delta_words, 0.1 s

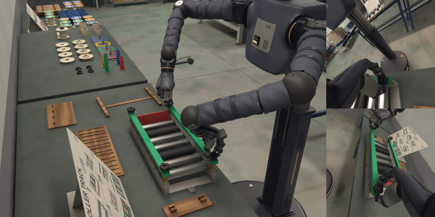R 17 716 1345, 1 100 1, -16 1 -99, 27, tips 15 25 124, 24 68 125, 7 67 125, -10 42 57, -22 41 51. L 164 717 947, 0 100 1, -69 1 -72, 27, tips 14 -26 124, 24 -69 126, 6 -67 125, -10 -42 56, -22 -42 51. Base. Camera 830, -1 49 87, 100 2 0

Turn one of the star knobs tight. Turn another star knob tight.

R right 3 cw 16 close 15t503512497i499494499m500494498r500500500l500500500 L right 1 near 1 cw 16 close 15t503487497i499509498m500505498r500500501l500500500 B500500500
